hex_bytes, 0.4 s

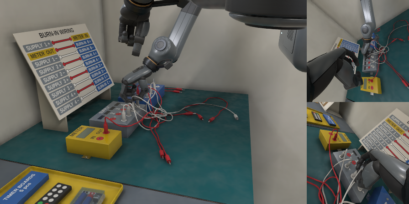R -74 341 911, -7 100 -4, -98 -7 -21, 0, tips 18 41 101, 25 57 110, 6 44 75, -13 40 67. L -51 130 705, -16 99 6, 21 9 -97, 7, tips 17 -30 108, 25 -63 109, 6 -44 75, -13 -40 66. Base. Camera 424, 0 35 94, 100 0 0

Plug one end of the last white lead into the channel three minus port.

7F27F6851800800800FFF8108657BD7F378D7B48007FA7DC8008007DA800800800800800800EC0800800800800800800800800800800800800800800800
